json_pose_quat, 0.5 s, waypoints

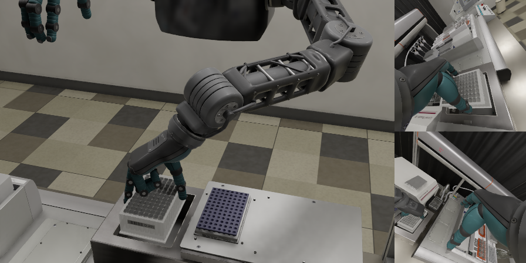R 632 -72 1387, 0 0 -100, 100 0 0, 96, tips 15 -12 123, 21 106 124, 4 106 125, -13 107 122. L 671 75 1095, 2 2 -100, -39 92 1, 59, tips 15 4 125, 15 -96 127, 6 -45 62, -10 -43 56. Base. Camera 1233 334 1604, -81 -26 -52, -30 96 -1
{"right": {"position": [0.632, -0.072, 1.387], "rotation": [0.000, -0.707, -0.707, 0.000], "gripper": 0.096, "thumb": [0.015, -0.012, 0.123], "index": [0.021, 0.106, 0.124], "middle": [0.004, 0.106, 0.125], "ring": [-0.013, 0.107, 0.122]}, "left": {"position": [0.671, 0.075, 1.095], "rotation": [0.013, -0.197, 0.980, 0.006], "gripper": 0.059, "thumb": [0.015, 0.004, 0.125], "index": [0.015, -0.096, 0.127], "middle": [0.006, -0.045, 0.062], "ring": [-0.010, -0.043, 0.056]}, "base": [0.000, 0.000, 0.000]}

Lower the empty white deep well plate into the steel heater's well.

{"right": {"position": [0.632, -0.071, 1.387]}, "left": {"position": [0.671, 0.075, 1.083], "gripper": 0.044, "thumb": [0.015, -0.013, 0.127], "index": [0.015, -0.079, 0.129]}}
